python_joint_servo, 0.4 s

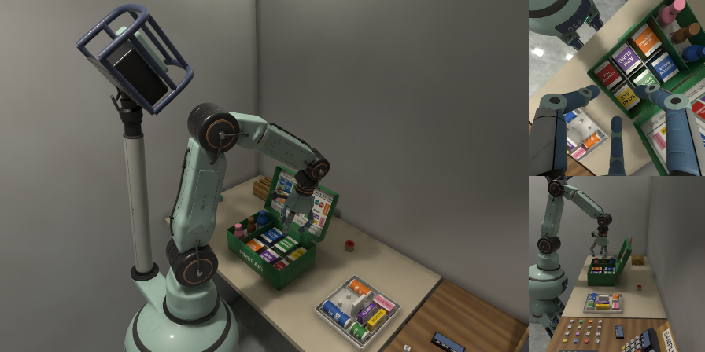R joints 14 3 117 10 66 -38, 323 -43 224, -18 18 -97, 94 33 -11, 58, tips 0 -37 147, 32 19 147, -32 19 147. Torso joints 277. Base. Camera -334 -660 962, 57 64 -51, 74 -67 -1
arm.servo_j([0.238, 0.045, 2.040, 0.181, 1.149, -0.661])
arm.gripper.move(0.058)
arm.move_thumb(0.000, -0.037, 0.147)
arm.move_index(0.032, 0.019, 0.147)
arm.move_middle(-0.032, 0.019, 0.147)
torso.move(0.277)
base.move(0.000, 0.000, 0.000)

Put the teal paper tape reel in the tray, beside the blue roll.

arm.servo_j([-0.019, 0.088, 2.041, 0.300, 1.109, -0.176])
arm.move_thumb(0.000, -0.038, 0.146)
arm.move_index(0.031, 0.018, 0.146)
arm.move_middle(-0.032, 0.018, 0.146)
